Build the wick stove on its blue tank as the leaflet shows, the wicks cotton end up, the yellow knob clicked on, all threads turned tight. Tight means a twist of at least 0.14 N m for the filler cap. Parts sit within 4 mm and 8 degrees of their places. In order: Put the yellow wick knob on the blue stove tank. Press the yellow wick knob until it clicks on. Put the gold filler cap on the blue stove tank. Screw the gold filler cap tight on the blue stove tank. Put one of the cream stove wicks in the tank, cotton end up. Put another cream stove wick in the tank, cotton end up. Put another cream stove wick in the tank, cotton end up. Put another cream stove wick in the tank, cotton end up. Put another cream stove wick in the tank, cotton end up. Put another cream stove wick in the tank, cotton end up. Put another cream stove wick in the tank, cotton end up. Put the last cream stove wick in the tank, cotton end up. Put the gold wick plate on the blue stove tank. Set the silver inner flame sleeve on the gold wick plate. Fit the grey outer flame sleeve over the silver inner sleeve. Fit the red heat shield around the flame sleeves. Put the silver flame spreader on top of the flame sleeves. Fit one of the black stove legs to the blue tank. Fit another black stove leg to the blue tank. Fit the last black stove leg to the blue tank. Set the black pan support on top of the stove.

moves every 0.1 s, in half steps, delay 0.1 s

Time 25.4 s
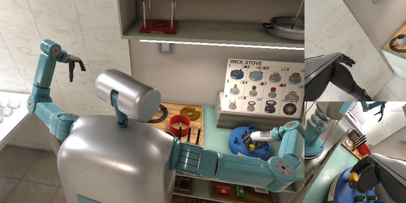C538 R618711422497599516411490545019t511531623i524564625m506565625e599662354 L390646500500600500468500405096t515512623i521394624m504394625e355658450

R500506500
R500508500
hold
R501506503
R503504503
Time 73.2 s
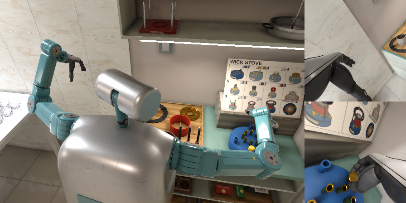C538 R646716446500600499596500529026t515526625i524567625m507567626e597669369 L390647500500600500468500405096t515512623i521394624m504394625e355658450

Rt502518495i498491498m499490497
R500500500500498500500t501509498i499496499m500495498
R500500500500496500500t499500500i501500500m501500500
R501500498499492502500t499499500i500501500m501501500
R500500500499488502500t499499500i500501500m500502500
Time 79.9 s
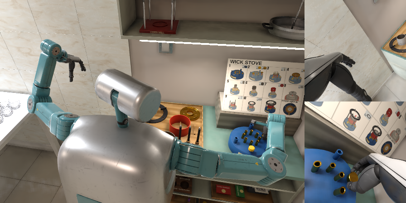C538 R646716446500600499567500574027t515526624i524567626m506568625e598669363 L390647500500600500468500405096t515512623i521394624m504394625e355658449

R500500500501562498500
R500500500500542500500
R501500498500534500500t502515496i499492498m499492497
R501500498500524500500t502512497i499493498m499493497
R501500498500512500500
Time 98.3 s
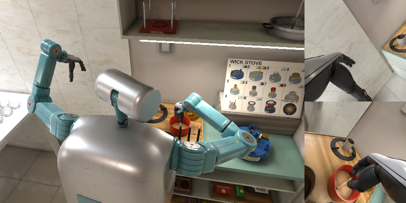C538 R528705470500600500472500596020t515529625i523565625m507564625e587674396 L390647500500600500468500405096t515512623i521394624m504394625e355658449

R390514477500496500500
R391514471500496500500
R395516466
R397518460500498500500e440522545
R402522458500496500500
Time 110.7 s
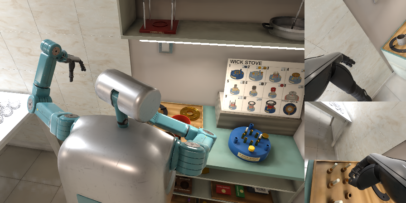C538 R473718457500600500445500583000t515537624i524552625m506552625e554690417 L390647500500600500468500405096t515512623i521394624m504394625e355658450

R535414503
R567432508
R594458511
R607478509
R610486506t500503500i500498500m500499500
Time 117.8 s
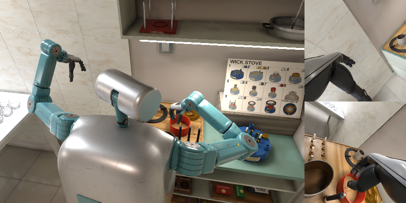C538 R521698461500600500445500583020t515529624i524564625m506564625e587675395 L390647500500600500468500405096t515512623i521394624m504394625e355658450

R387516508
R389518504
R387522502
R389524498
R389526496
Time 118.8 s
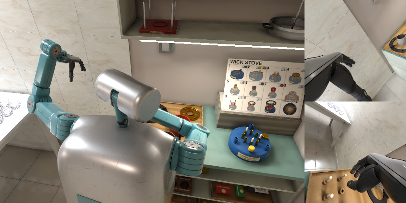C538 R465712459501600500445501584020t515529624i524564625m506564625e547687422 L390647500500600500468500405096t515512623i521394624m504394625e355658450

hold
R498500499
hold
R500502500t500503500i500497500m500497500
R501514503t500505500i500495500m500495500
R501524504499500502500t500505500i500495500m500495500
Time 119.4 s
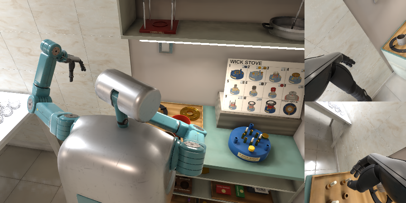C538 R462714459500600500445500583018t515531624i524563625m506563626e543689422 L390647500500600500468500405096t515512623i521394624m504394625e355658449

R501530504t500505500i500495500m500494500e507508492
R500528500t500504500i500495500m500495500
R500516500t500504500i500495500m500494500
Rt500504500i500494500m500494500
R500500500t500505500i500494500
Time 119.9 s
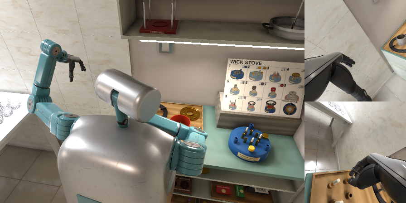C538 R462720459499600500445500583003t515537624i524555626m506554626e544691421 L390647500500600500468500405096t515512623i521394624m504394625e355658449

Rt500501499i500499499m500499499
Rt500503499i499499499m500499499
Rt500502499
Rt500504499i499498499m500498499
R500496500t500503499
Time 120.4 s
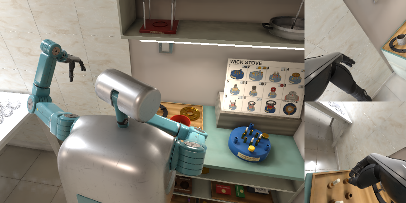C538 R462720459499600500445500583000t515538624i524554626m506553626e544691421 L390647500500600500468500405096t515512623i521394624m504394625e355658449

R500472500
R500442500
R502422501
R509416499500502500500
R537422496500508500500
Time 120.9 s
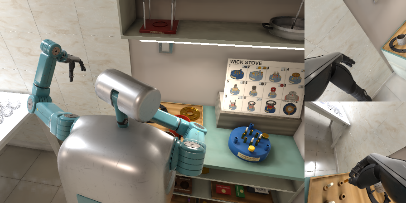C538 R463707459499600500445500584000t516539624i524553625m506552625e544687424 L390647500500600500468500405096t515512623i521394624m504394625e355658449

R572434495500514500500e556454504
R597450493498518499500e581450492
R606464492498520499500e586466477
R609472491498520499500
R611476492500520500500
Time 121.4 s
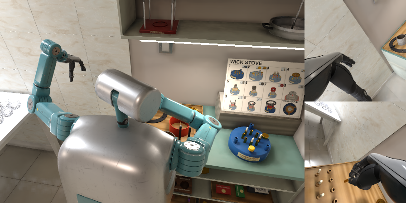C538 R487692458499600500459500591000t516539624i524553625m506552625e562676421 L390647500500600500468500405096t515512623i521394624m504394625e355658450

R611480492500520500500
R611484490499520497500
R611488490499520497500
R611490492498518499500
R613490492498518499500
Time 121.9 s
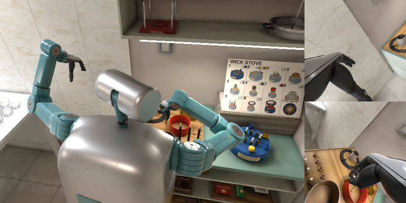C538 R514688455499600500475500597000t516539624i524553625m506552625e579674408 L390647500500600500468500405096t515512623i521394624m504394625e355658450

R611490490498520499500
R611492490500520500500
R611494492501520498500
R613496492501520498500
R613498492498518499500
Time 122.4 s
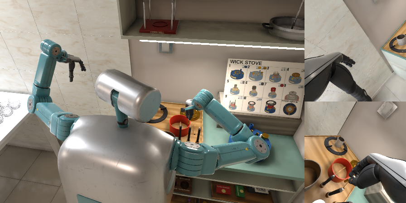C538 R544686453499600500492500600000t516539624i524553625m506552625e593670386 L390647500500600500468500405096t515512623i521394624m504394625e355658450

R613498490498518499500
R611498490501520498500
R611500490501520498500
R611502492500520500500
R613504492500520500500
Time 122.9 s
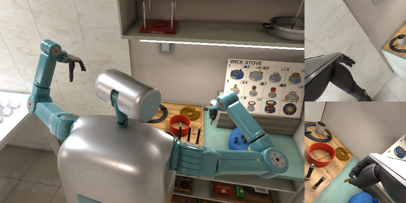C538 R574686451499600500510500600000t516539624i524553625m506552625e599663366 L390647500500600500468500405096t515512623i521394624m504394625e355658450

R613504490501520498500
R611504490501520498500
R611506492500518500500
R611510492500518500500
R611512490499520497500
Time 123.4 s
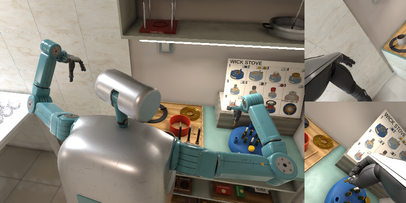C538 R604687449499600500527500596000t516539624i524553625m506552625e600658356 L390647500500600500468500405096t515512623i521394624m504394625e355658450

R611512490501520498500
R606514492501520498500
R591516493501516498500
R570516494501512498500
R537510498
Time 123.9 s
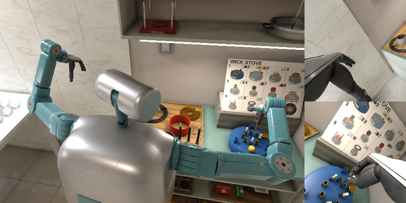C538 R631691446499600500543500590000t516539624i524553625m506552625e600660358 L390647500500600500468500405096t515512623i521394624m504394625e355658450

hold
hold
R500500500
R500502500
R501516498500502500500
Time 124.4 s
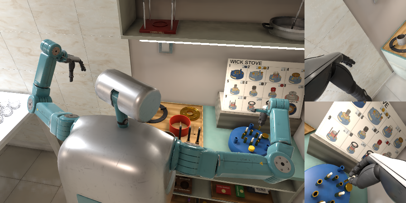C538 R634692446500600500544500590000t516539624i524553625m506552625e600660359 L390647500500600500468500405096t515512623i521394624m504394625e355658450

R501530498
R503534499
R503528499
R500530500
R498532499
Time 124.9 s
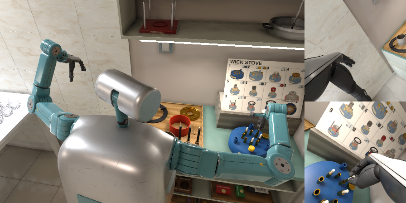C538 R635699446500600500545500589000t516539624i524553625m506552625e600661358 L390647500500600500468500405096t515512623i521394624m504394625e355658450

R498538499
R498536499
R498522499
R498508499
hold
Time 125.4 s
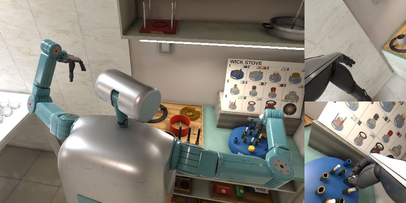C538 R634707446500600500545500589000t516539624i524553625m506552625e599663356 L390647500500600500468500405096t515512623i521394624m504394625e355658450

hold
R500498500
Rt499500500i500501500m500501500
R500496500t500495500i500507500m500507500
R499492502t500491500i501513501m500511500
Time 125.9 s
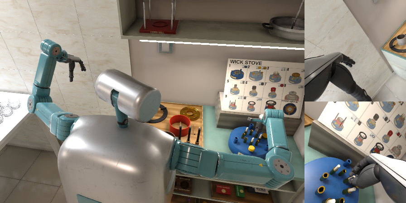C538 R634706446500600500545500589002t515538624i524555625m506554625e599663356 L390647500500600500468500405096t515512623i521394624m504394625e355658450

R494472506500498500500i501510500m500511500
R483452513500494500500i500505500m500506500
R454450529500488500500
R427458547500482500500
R410468552500480500500e500506538
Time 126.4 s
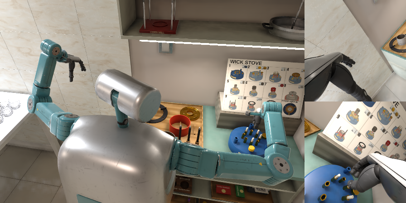C538 R627697450500600500539500592020t515530624i524565626m506564625e599663359 L390646500500600500468500405096t515512623i521394624m504394625e355658450

R405476548498480499500
R401480542499478502500
R398482539499478502500
R397486534500480500500
R397488530500480500500
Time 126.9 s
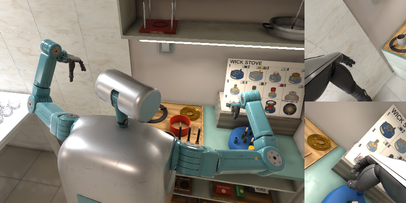C538 R601691462500600500521500598020t515530624i524565626m506564625e598665369 L390646500500600500468500405096t515512623i521394624m504394625e355658450

R394490525499478502500
R392494520499478502500
R392498514500480500500
R391500509500480500500
R391502505501480503500e486510535
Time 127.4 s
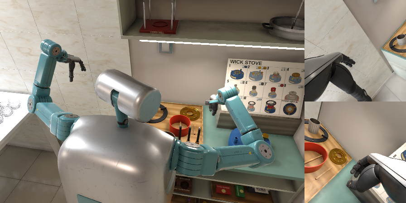C538 R573689467501600500502500600020t515530624i524565626m506564625e595669380 L390647500500600500468500405096t515512623i521394624m504394625e355658450

R391506498501480503500
R391510492499478502500
R393516486500478500500
R395518481500480500500
R396520477499480502500
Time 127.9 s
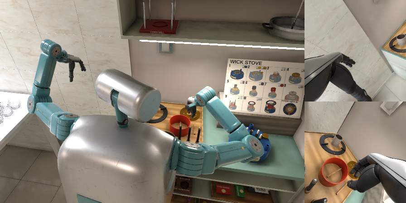C538 R543692465500600500483500598020t516530624i524565626m506564625e591673390 L390647500500600500468500405096t515512623i521394624m504394625e355658450

R398522471499480502500
R399524467500478500500
R401526462500478500500
R402526458499478502500
R404528454499480502500
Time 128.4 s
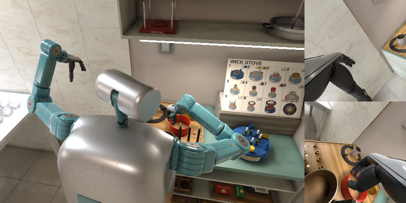C538 R516698456500600500464500593020t516530624i524565626m506564625e583680399 L390647500500600500468500405096t515512623i521394624m504394625e355658450

R407532449500480500500
R413536445500478500500
R421542446500480500500
R444548460500484500500
R467550474499490502500
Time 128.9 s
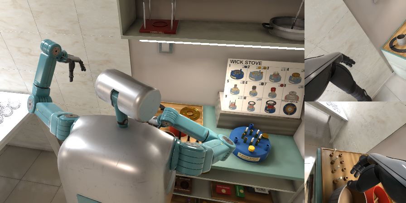C538 R493709442500600500447500585020t516530624i524565626m506564625e570691404 L390647500500600500468500405096t515512623i521394624m504394625e355658450

R487532489
R497512497500498500500
hold
hold
R502512505t500503500i500497500m500497500
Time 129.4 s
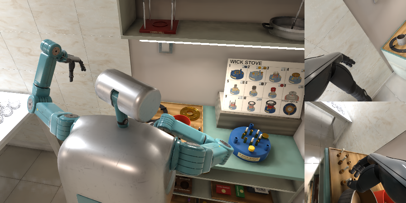C538 R491714440500600500445500583020t516530624i524565626m506564625e570693403 L390647500500600500468500405096t515512623i521394624m504394625e355658450

R504526508t500505500i500494500m500495500
R502532505
R499528502t500504500i500494500m500495500
R500516500t499504500i500494500m500495500
R500506500i500494500m500495500
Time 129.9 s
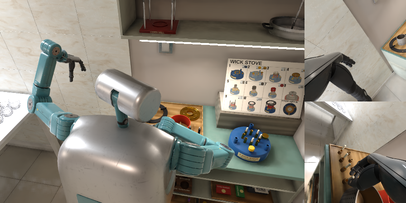C538 R491720441500600500445500583008t516535624i524558626m506558625e570696400 L390647500500600500468500405096t515512623i521394624m504394625e355658450

Rt500504500i500494500m500495500
Rt500504500m500495500
Rt500501500m500498500
Rt500502499i499497499m500499499
Ri499498499m500500499
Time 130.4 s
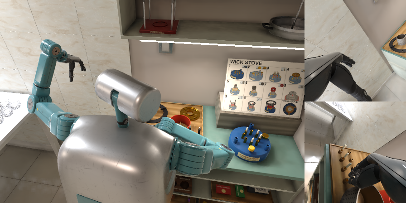C538 R491720441500600500445500583000t515537625i524552626m506553626e570696399 L390647500500600500468500405096t515512623i521394624m504394625e355658450

R500496500t500505499i499497499m500498499
R500472500e502484518
R500446500
R500426500
R501416503
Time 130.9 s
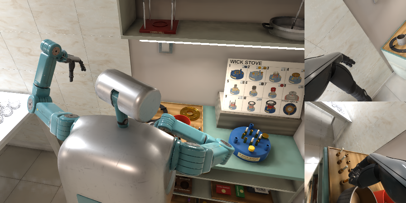C538 R491712441500600500445500583000t515538625i524551626m506553626e570693402 L390647500500600500468500405096t515512623i521394624m504394625e355658450

R515418512
R535426522
R562442536
R582458545
R592470546
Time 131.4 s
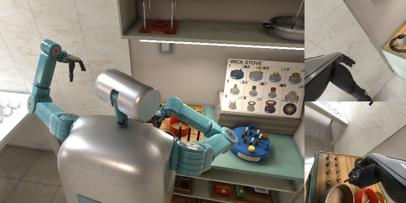C538 R501693447500600500445500583000t515538625i524551626m506553626e573682409 L390647500500600500468500405096t515512623i521394624m504394625e355658450

R597476544
R601480539
R603484533
R603486527
R604488523
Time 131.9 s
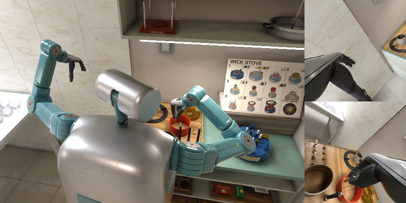C538 R527688458500600500445500583000t515538625i524551626m506553626e586675397 L390647500500600500468500405096t515512623i521394624m504394625e355658450

R606490517
R608492512
R608494505
R608496501
R608496495
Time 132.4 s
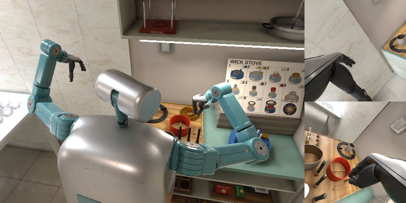C538 R556685461499600500445500583000t515538625i524551626m506553626e593671385 L390647500500600500468500405096t515512623i521394624m504394625e355658450

R609498491
R607502484
R607502478
R605502472
R603504470
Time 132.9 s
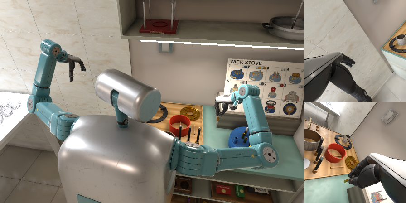C538 R585685458499600500445499583000t515538625i524551626m506553626e597667376 L390647500500600500468500405096t515512623i521394624m504394625e355658450

R602506463
R599508458498498499500
R595510450
R594512448
R590514442
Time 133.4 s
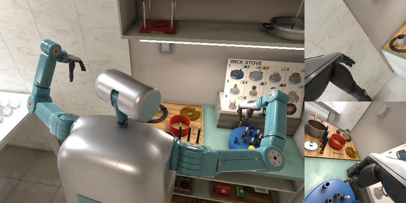C538 R611687447499600500444500583000t515538625i524551626m506553626e599664370 L390647500500600500468500405096t515512623i521394624m504394625e355658450

R584514440
R569516446
R550514458
R527508476
hold
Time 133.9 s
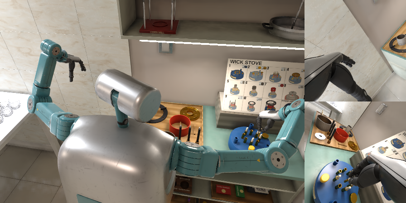C538 R630691433499600500444500583000t515538625i524551626m506553626e599662367 L390647500500600500468500405096t515512623i521394624m504394625e355658450

hold
hold
R499518502
R500534500e501504492
R500536500
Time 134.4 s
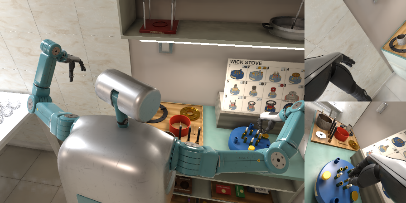C538 R630693433500600500444500583000t515538625i524551626m506553626e599662367 L390647500500600500468500405096t515512623i521394624m504394625e355658450

R500530500
R497532501
R500534500
R501538498
R500538500
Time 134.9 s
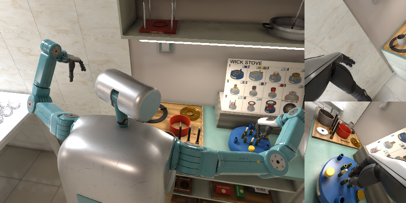C538 R630702433500600499444500583000t515539625i524551626m506553626e599664365 L390647500500600500468500405096t515512623i521394624m504394625e355658449

R498524499
hold
R500500500
hold
Rt501503499
